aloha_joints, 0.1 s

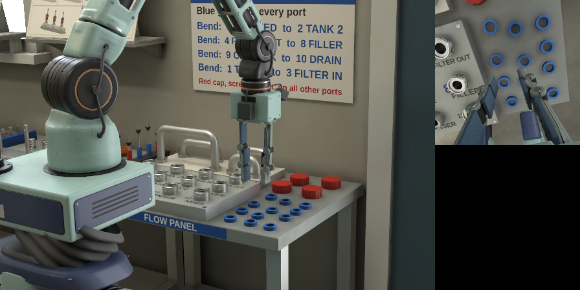R joints 19 27 3 118 -2 36 -15, 435 -117 88, -1 1 -100, 0 -100 -1, 38. Torso joints 356. Base. Camera -889 -911 527, 81 54 -24, 55 -83 -2
[0.330, 0.479, 0.052, 2.053, -0.029, 0.622, -0.263, 0.27, 0.356, 0.000, 0.000, 0.000]

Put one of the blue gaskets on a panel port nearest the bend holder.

[0.376, 0.566, 0.042, 2.013, -0.036, 0.569, -0.313, 0.27, 0.356, 0.000, 0.000, 0.000]
